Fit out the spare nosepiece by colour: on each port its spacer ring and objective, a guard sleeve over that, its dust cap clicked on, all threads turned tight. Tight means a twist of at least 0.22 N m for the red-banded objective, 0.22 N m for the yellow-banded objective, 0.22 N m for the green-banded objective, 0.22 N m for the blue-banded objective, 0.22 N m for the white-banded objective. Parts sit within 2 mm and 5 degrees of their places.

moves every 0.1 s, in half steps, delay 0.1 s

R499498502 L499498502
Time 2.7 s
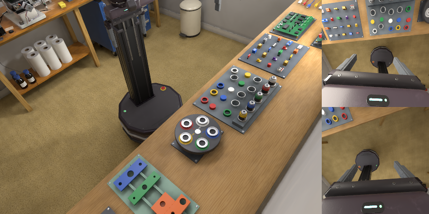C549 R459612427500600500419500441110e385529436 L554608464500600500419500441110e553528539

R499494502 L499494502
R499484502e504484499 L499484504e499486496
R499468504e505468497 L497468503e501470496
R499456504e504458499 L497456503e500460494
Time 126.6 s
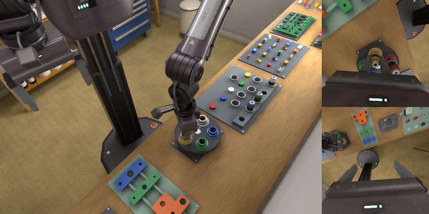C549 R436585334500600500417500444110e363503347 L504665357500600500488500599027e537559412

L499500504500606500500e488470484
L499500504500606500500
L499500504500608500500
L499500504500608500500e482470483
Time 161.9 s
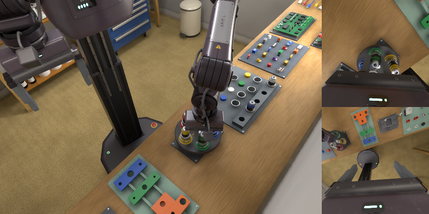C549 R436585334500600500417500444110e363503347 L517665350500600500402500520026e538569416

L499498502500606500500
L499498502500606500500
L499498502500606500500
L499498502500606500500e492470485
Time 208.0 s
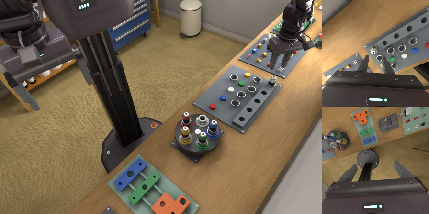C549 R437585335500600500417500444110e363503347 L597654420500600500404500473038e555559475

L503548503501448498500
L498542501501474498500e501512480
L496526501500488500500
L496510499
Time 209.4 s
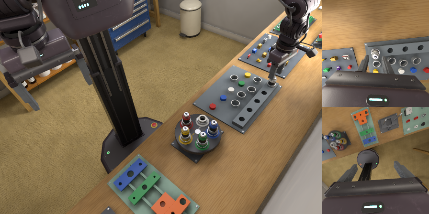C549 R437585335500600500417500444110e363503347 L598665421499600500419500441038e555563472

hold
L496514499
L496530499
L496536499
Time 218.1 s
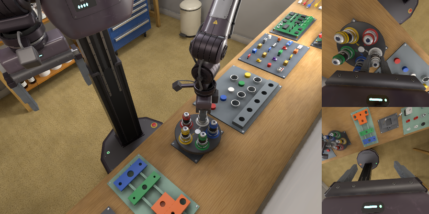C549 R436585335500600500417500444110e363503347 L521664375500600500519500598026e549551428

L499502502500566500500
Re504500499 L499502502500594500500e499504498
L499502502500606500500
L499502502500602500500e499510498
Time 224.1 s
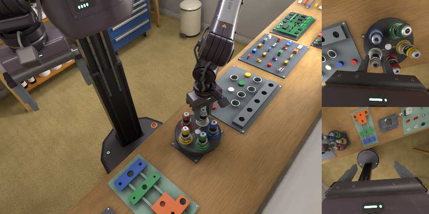C549 R437585335500600500417500444110e363503346 L521665375500600500415500447036e549571438

L499500502500460500500
L499498502500484500500
hold
hold
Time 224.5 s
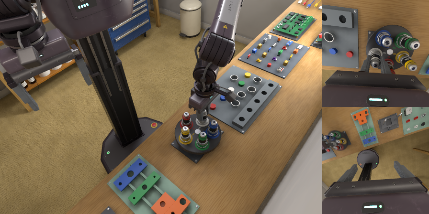C549 R437585334500600500417500444110e363503346 L521665375500600500433500426027e549573439

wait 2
L498498501500532500500e500492492
L498498501500566500500
L497498503500588500500
L499498504500600500500e503480490
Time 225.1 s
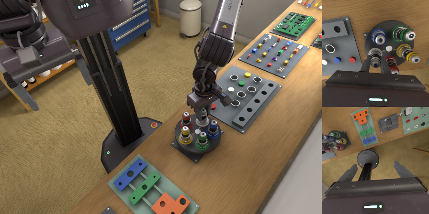C549 R437585335500600500417500444110e363503346 L521665375500600500412500452027e549572438

L499498504500604500500
L499498504500606500500
L499498504500606500500
L499498504500608500500e500476485
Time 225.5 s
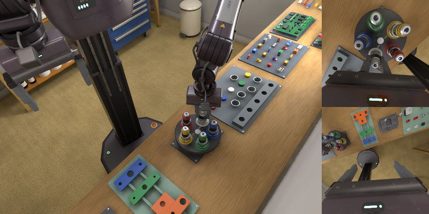C549 R436585334500600500417500445110e363503346 L521665375500600500405500530027e550568436

L499498502500608500500
L499498502500606500500
L499498502500606500500
L501498502500608500500e498476485
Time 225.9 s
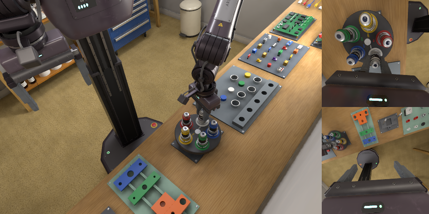C549 R436585335500600500417500444110e363503346 L520665375500600500457500591027e550563434

L501498502500608500500
L501498502500606500500
L501498502500606500500
L500498500500608500500e493472479
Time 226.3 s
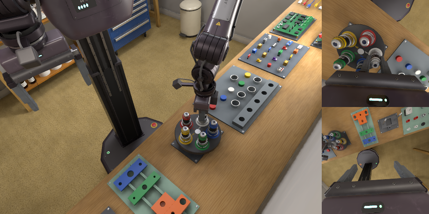C549 R436585334500600500417500444110e363504346 L520665375500600500538500593027e550558432

L500498500500606500500
L500498500500606500500
L500498500500606500500
Re503500497 L500498500500606500500e496492491
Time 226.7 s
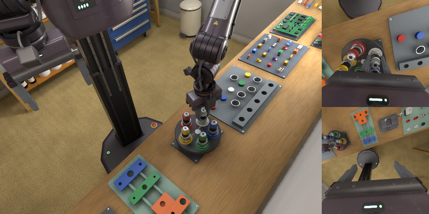C549 R437585335500600500417500444110e363503346 L521665375500600500594500535027e549553429

Re506494502 L500498500500608500500
Re508494502 L500498500500608500500e499502496
Re506498500 L498498499500606500500e501512502
L498498499500606500500
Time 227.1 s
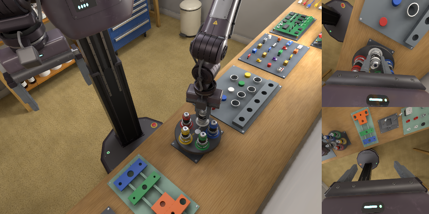C549 R437585335500600500417500444110e363503347 L521665375500600500589500455027e548551428

Re507500498 L498498499500606500500e497500495
L498498499500606500500
L498498501500606500500e496492491
L498498501500602500510
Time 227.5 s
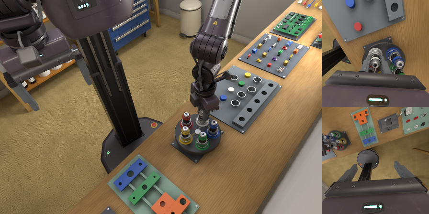C549 R437585335500600500417500444110e363503347 L521665375500600500528500404027e548551428

L498498501500574500500
L498498501500540500500
L498498501500516500500
L499500502
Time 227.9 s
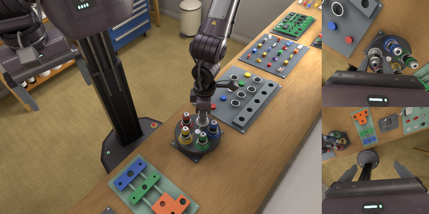C549 R436585334500600500417500444110e363503347 L521665375500600500481500402037e547548426

hold
hold
hold
hold
L499498502500468500500
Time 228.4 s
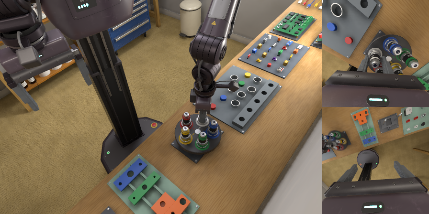C549 R437585334500600500417500444110e363503347 L521665375500600500481500402037e547548426

L499498502500434500500
L499498504500414500500
L499498504500400500500
L499500502498394499500
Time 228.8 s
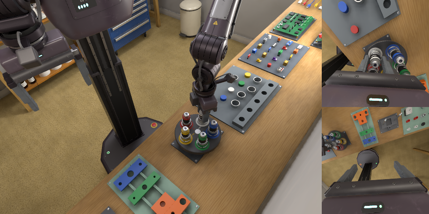C549 R436585334500600500417500444110e363503347 L521665375500600500532500405037e548551428

L499500502498394499500e502520507
L499498502500394500500
L498498501500394500500
L499500502500392500500
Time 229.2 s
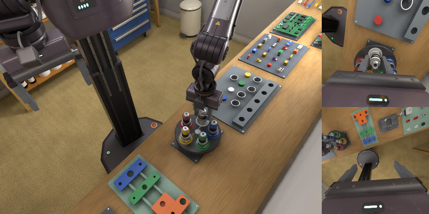C549 R437585335500600500417500444110e363503347 L521665375500600500591500460037e550556431

L499500502500392500500
L499498502500394500500
L499498502500394500500
L499500502500394500500e498516501
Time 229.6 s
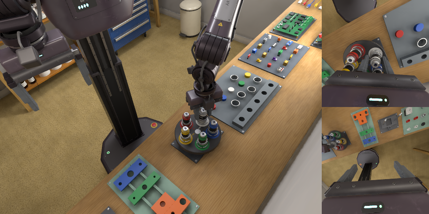C549 R437585334500600500417500444110e363503347 L521665375500600500592500540037e550562434

L498500501500394500500
L498498501500394500500
L499498502500394500500
L499498504500392500500
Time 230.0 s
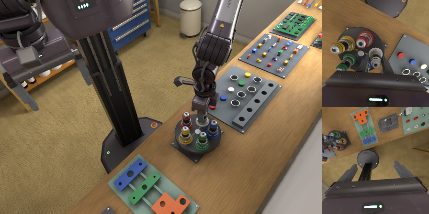C549 R437585334500600500417500444110e363503347 L521665375500600500533500594037e550566436

L499498504500394500500
L499500502500394500500
L499500502501392498500e497504495
L499498502500394500500e498494491
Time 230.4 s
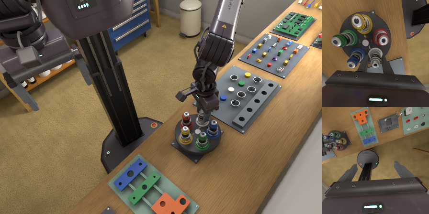C549 R437585335500600500417500444110e363503347 L521665375500600500453500588037e549571438

L498498499500394500500
L499498502500392500500e499500496
L499500504500394500500
L499498502500394500500e500500500
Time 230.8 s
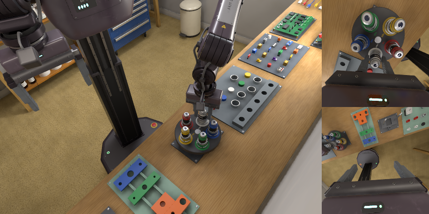C549 R436585334500600500417500444110e363503347 L521665375500600500403500526037e549571437

L499498502500392500500e499496496
L499498502500392500500
L498500501500400500463e498510501
L499500502500428500500
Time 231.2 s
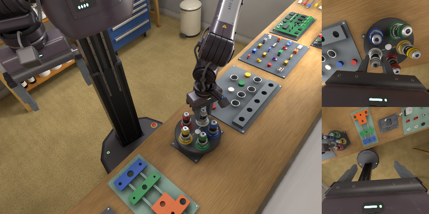C549 R437585335500600500417500444110e363503347 L521665375500600500415500447037e549571438

L499498502500460500500
L499498504500482500500
hold
hold
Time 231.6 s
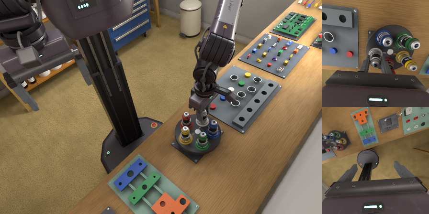C549 R437585334500600500417500444110e363503347 L521665375499600500433500425027e549572438

hold
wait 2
L499498502500532500500
L499498502500568500500
L499500502500588500500
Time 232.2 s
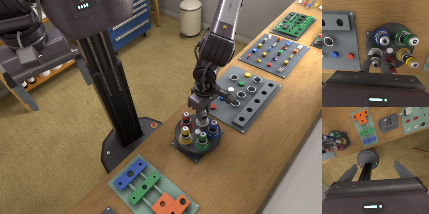C549 R436585334500600500417500444110e363503347 L521665375500600500421500438027e549572438

L499500502500600500500e501480488
L499500502500606500500
L499500502500606500500
L499500502500606500500
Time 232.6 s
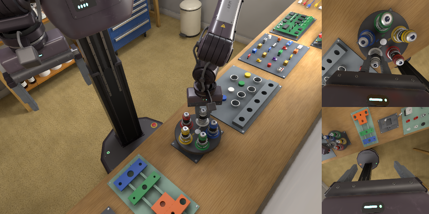C549 R436585335500600500417500444110e363503346 L521665375500600501401500510027e550568437

L499500502500608500500e501478488
L499500502500608500500
L499500502500606500500
L499500502500606500500e498476485
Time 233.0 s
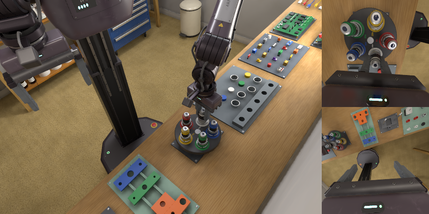C549 R436585335500600500417500445110e363503347 L521665375500600500440500580027e550564435

L499500502500608500500
L499500502500608500500
L499500502500606500500
L499500502500606500500
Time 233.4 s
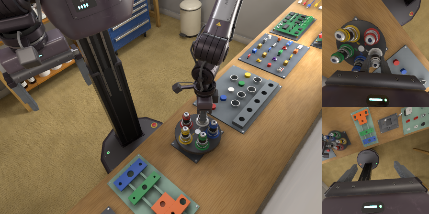C549 R436585335500600500417500444110e363503347 L521665375500600500518500598027e550559432

L499500502500606500500e493474479
L499500502500608500500
L499500502500608500500
L499500502500606500500
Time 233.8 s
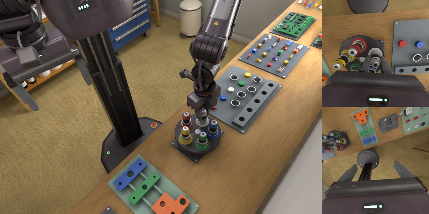C549 R436585335500600500417500445110e363503347 L521665375500600500585500553027e549554430

L499500502500606500500e495494488
L499500502500608500500e497506495
L499500502500606500500e497504495
L499500502500606500500e497502495
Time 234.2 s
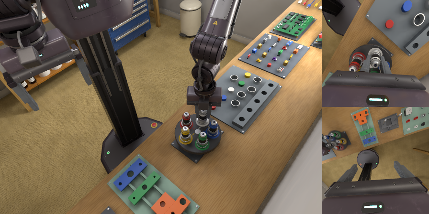C549 R437585335500600500417500444110e363503347 L521665375500600500597500474027e549552429

L499500502500608500500e498502493
Re505496497 L499500502500608500500e499506498
L498500501500606500500
L498500501500606500500
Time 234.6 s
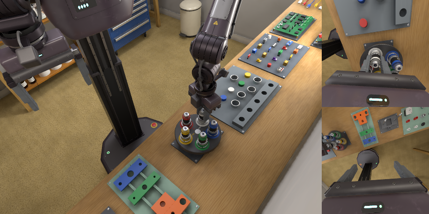C549 R437585335500600500417500444110e363503347 L521665375500600500547500412027e549552429

L498500501500602500510
L498500501500574500500
L498500501500540500500
L499500502500518500500
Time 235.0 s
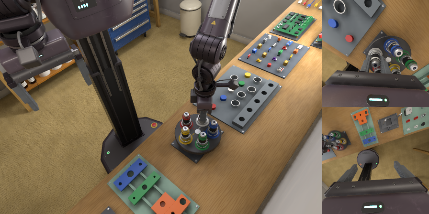C549 R437585335500600500417500444110e363503347 L521665375499600500485500401028e547547426

L499498502
hold
hold
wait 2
L499500502500468500500
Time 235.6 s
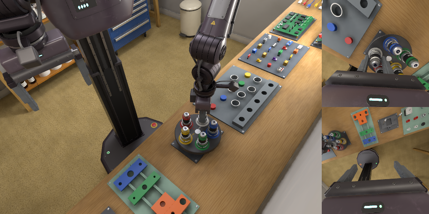C549 R436585335500600500417500444110e363503347 L521665375499600500480500402037e547547425

L499500502500434500500
L501500502500414500500
L501498502498402499500
L499498502501398498500
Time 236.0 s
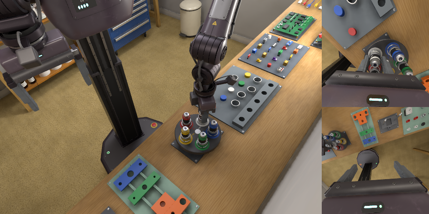C549 R436585334500600500417500444110e363503347 L521665375499600500522500403037e548550428

L499498502500398500500
L499500502500396500500
L497500503500396500500
L499498502500396500500
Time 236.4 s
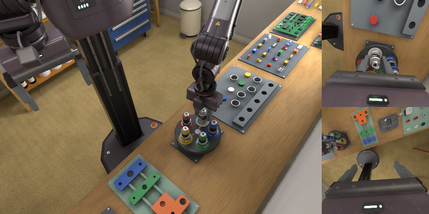C549 R437585335500600500417500444110e363503347 L521665375500600500585500448037e550556431

L499498502500396500500
L499500502500396500500e499518504
L499500502500396500500
L499498502501396498500
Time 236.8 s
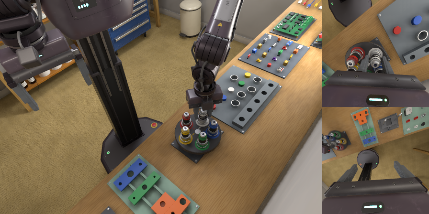C549 R437585335500600500417500444110e363503347 L521665375500600500597500525037e550561434

L499498502501396498500
L498498501500396500500
L498498501498396499500e498518506
L499500502498396499500
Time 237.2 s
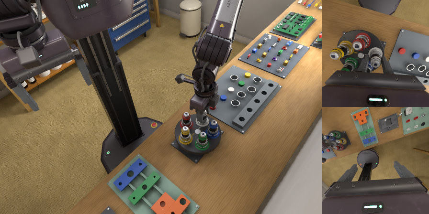C549 R437585334500600500417500444110e363503347 L521665375500600500549500587037e550566435

L499500502500402500463
L499498504500430500500
L499498502500460500500
L499500502500484500500
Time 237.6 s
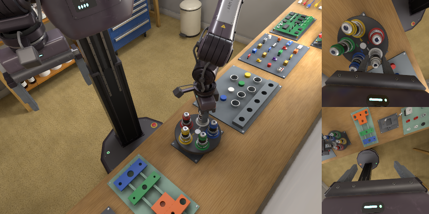C549 R437585335500600500417500444110e363503347 L521665375500600500482500598037e550570437

L498498501500496500500
hold
hold
hold
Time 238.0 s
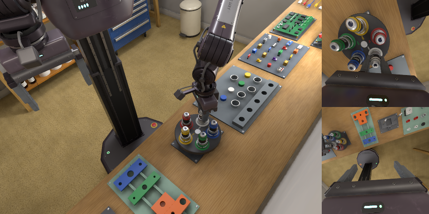C549 R437585335500600500417500444110e363503347 L521665375500600500474500597027e549570437

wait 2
L499498502500542500500e500488492
L499498502500582500500
L498498501500594500500
L498498501500592500500
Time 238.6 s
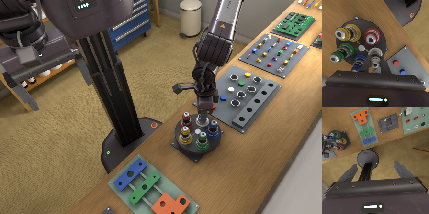C549 R436585335500600500417500444110e363503347 L521665375500600500514500599027e550568437

L498498501500580500500
L499498502500562500500e499486489
L499498502500542500500
L499498502500526500500
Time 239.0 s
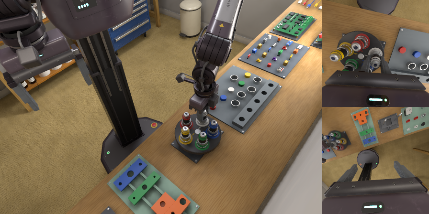C549 R437585335500600500417500444110e363503347 L521665375500600500564500577027e550565435

L499498502500520500500
L499498502500518500500
L499498502500518500500
L499498502500522500500
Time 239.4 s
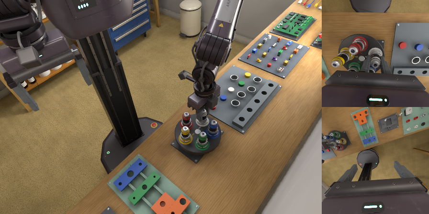C549 R437585335500600500417500444110e363503347 L521665375500600500575500566027e550564435

L499498502500536500500
L499498502500550500500
L499498502500554500500
L499498502500556500500
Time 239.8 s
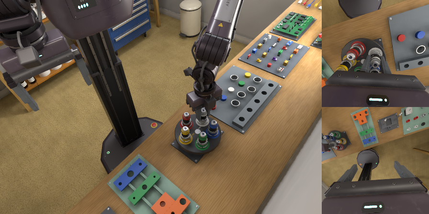C549 R436585335500600500417500444110e363503347 L521665375500600500592500540027e550563434

L499498502500558500500e497484487
L499498502500556500500
L499500504500478500500
hold
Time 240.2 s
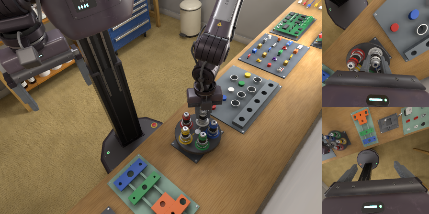C549 R436585334500600500417500444110e363503347 L521665375500600500600500507027e550560433

hold
hold
hold
L499500504500526500500
L499500504500554500500
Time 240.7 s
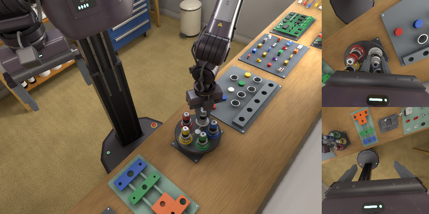C549 R437585334500600500417500444110e363503347 L521665375500600500597500523027e550561434

L499500502500566500500
L499500502500562500500
L499498502500540500500
hold
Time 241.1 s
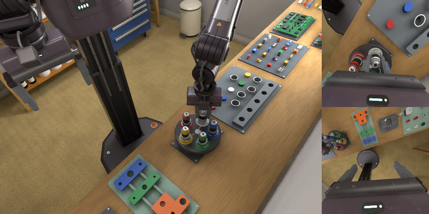C549 R436585335500600500417500444110e363503347 L521665375500600500598500482027e550559432

hold
L499500502500502500511
hold
hold
hold
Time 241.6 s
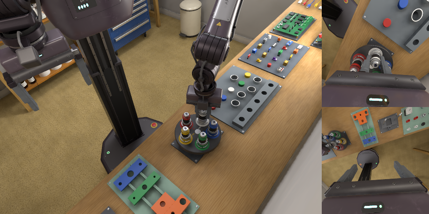C549 R436585335500600500417500444110e363503347 L521665375500600500597500475027e550559432

hold
hold
L499496502
L499486502
L499472502500492500500
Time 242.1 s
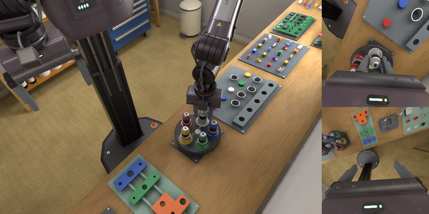C549 R437585334500600500417500444110e363503347 L521665375500600500597500475038e550559432

L505454505500464500500
L511442511500436500507
L522454518500416500500
L532474525500402500500
